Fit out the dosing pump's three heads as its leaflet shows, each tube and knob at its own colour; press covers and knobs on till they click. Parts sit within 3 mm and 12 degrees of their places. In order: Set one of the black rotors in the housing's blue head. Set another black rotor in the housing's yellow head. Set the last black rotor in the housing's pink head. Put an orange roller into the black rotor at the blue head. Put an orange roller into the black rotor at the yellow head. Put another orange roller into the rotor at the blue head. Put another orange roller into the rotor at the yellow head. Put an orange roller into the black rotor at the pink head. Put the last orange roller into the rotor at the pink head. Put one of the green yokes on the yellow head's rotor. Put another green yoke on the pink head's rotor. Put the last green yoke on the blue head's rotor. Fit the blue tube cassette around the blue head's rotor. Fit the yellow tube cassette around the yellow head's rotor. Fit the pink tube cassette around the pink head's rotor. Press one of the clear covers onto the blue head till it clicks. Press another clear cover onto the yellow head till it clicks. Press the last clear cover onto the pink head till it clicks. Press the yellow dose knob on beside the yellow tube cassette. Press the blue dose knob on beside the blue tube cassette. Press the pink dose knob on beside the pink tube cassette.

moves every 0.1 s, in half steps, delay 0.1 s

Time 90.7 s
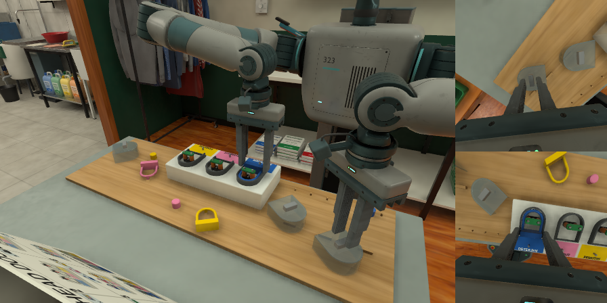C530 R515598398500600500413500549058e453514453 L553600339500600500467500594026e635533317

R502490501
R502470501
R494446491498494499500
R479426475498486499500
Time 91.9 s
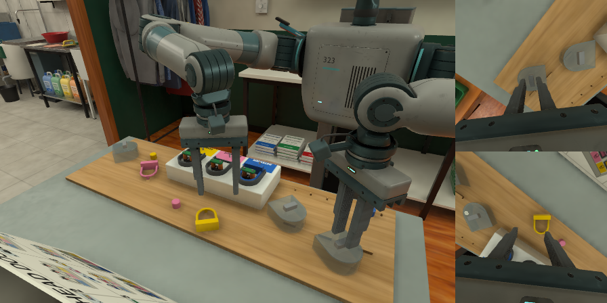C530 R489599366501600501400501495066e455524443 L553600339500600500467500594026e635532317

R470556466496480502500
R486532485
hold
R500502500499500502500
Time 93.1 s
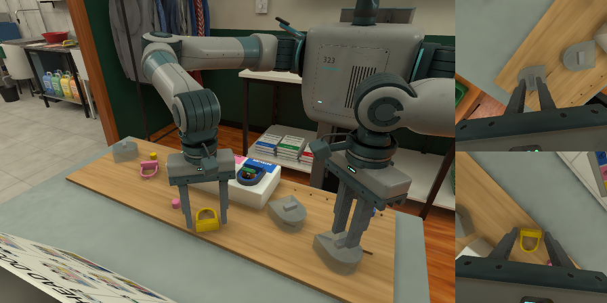C530 R485611361500600500401500486066e455531440 L553600339500600500467500594026e635532317

hold
R500498503
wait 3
R500496503
R501482508500496500500
R500464517500486500500e496480512
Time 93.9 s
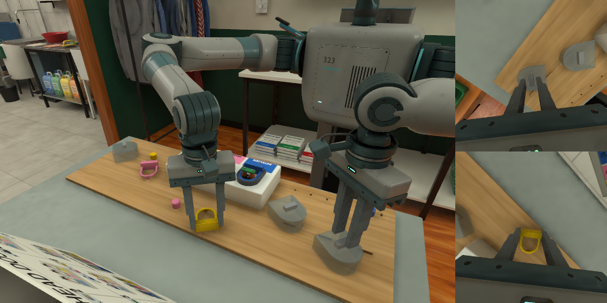C530 R485611361500600500401500486051e455532440 L553600339500600500467500594026e635532317

R495438544500462500500e486464537
R491422570500438500500
R486412597500418500500
R484412610500408500500
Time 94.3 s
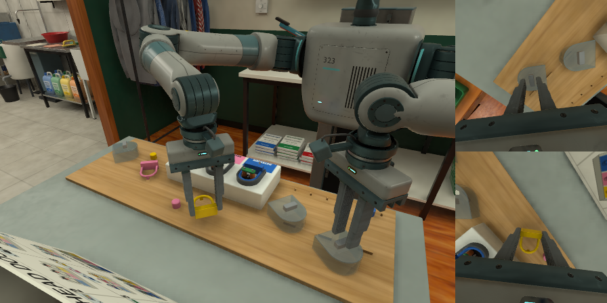C530 R484603367500600500406500467051e453526446 L553600339500600500467500594026e635533317

R483418614503402500500
R482426616503398500500
R485436615503398500500e474486603
R484444617503398500500e479488603
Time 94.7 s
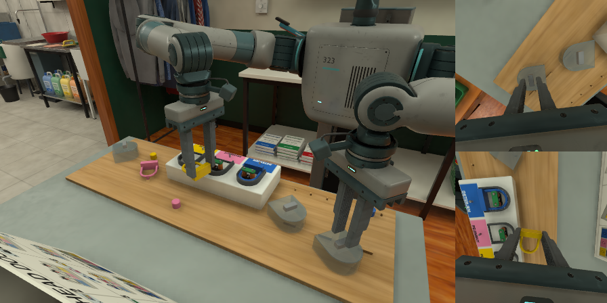C530 R481588386500600499439499421051e446521465 L553600339500600500467500594026e635533317

R485460618503398500500
R484478613502402501500
R487514595502416501500
R490544575503434500500
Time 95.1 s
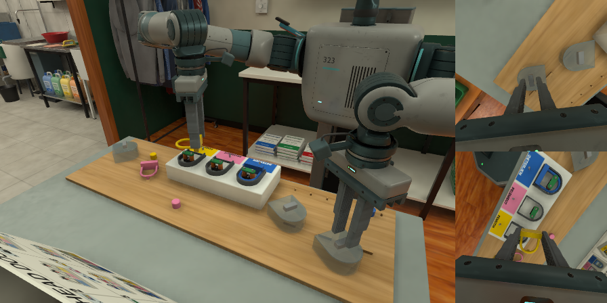C530 R478581409500600498503499400051e442522488 L553600339500600500467500594026e635533317

R496556546503460500500
R499548522
R502530507502494501500
hold
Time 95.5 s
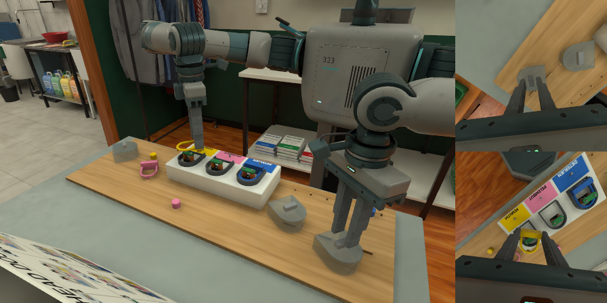C530 R477589416500600500527499404051e441527493 L553600339500600500467500594026e635533317

hold
hold
hold
hold
R503496500500500493500
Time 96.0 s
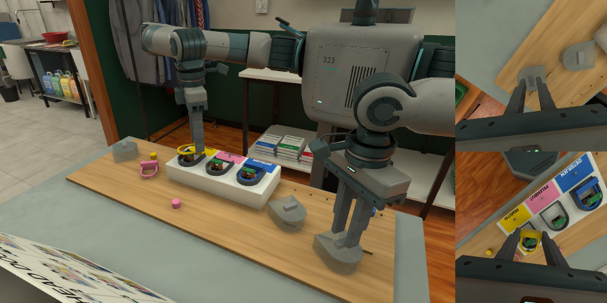C530 R477591416500600500527500404051e441528493 L553600339500600500467500594026e635533317

R503494500504500481500
R503496500507502470500
R502498501508502469500
R502502501508500476500
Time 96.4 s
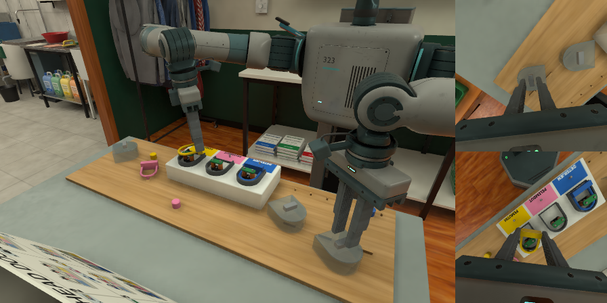C530 R477590416512599503527500404051e440530494 L553600339500600500467500594026e635533317

R502506501e498506499
R504508501e499504494
R506510502500498500500e500502497
R504508505500490500500e500502493
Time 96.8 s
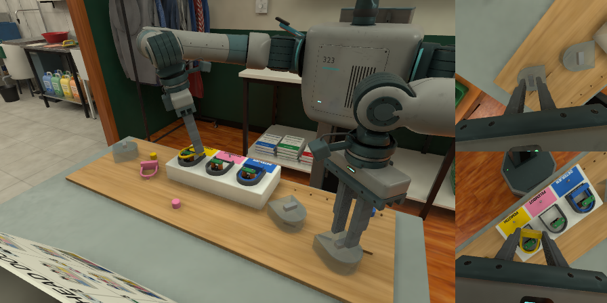C530 R477591416520598506527500404051e440531494 L553600339500600500467500594026e635532317

R501506508500476500500
R499502509498466499500
R497502510498460499500
R497500510496458499500
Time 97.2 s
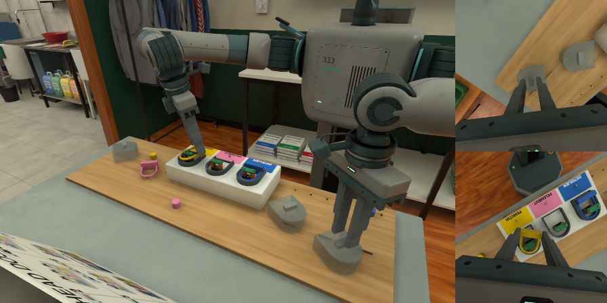C530 R477593417519598508544499410051e440532493 L553600339500600500467500594026e635533317

R496500512494456498500
R496500512494456495500
R493500512494456495500
R492498511495456494500
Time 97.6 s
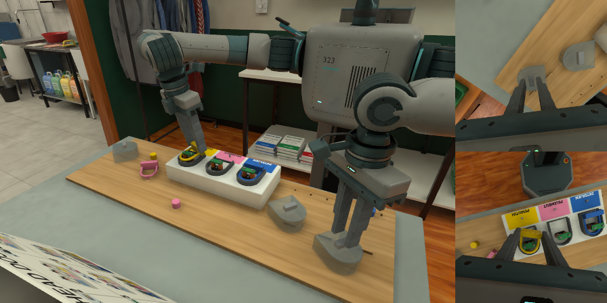C530 R476593419519598510563495423051e440533494 L553600339500600500467500594026e635533317

R490498510495456496500e501500496
R491498509497458498500
R492500507497462500500
R495500506498472503500
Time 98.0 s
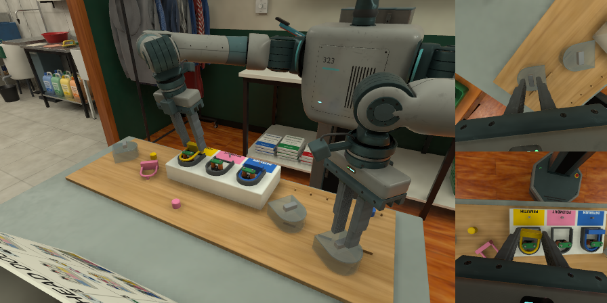C530 R474593421519597512581492443051e440534495 L553600339500600500467500594026e635533317

R498502503496482505500
R500502503494492508500
R503504502491496513500
R505506504487500518500
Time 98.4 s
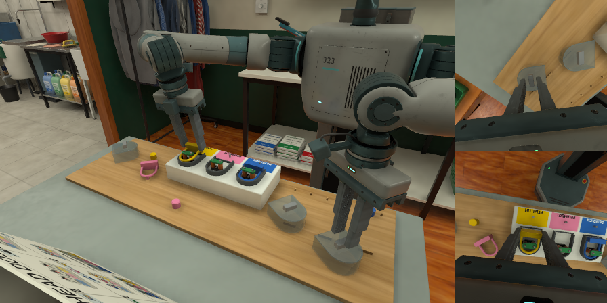C530 R473594421514598511587493452051e440534495 L553600339500600500467500594026e635533317

R504508501483502520500
R504508501484504518500
R504508501488502513500
R505508504494502508500
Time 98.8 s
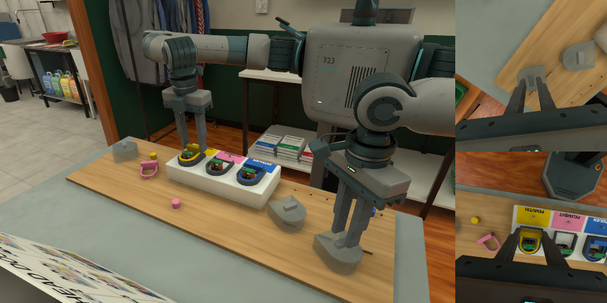C530 R473596421503600502587499451051e440534498 L553600339500600500467500594026e635533317

R503508502
R502508501499500502500
hold
hold
